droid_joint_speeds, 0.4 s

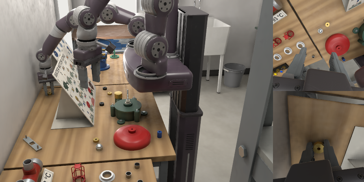R joints 8 68 19 54 0 39 65, 562 -262 874, 0 -1 -100, -95 -30 0, 25. L joints 22 -9 19 128 1 42 -61, 291 278 1160, 1 -1 -100, -62 -78 0, 54. Torso joints 831. Base. Camera 228 1181 1545, -10 -90 -43, -99 11 -1

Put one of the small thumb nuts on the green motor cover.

[0.07, -0.45, 0.05, 0.31, 0.00, 0.09, -0.08, 1.00, 0.00, 0.00, 0.00, 0.00, 0.00, 0.00, 0.00, 0.42, 0.000, 0.000, 0.000, 0.000]
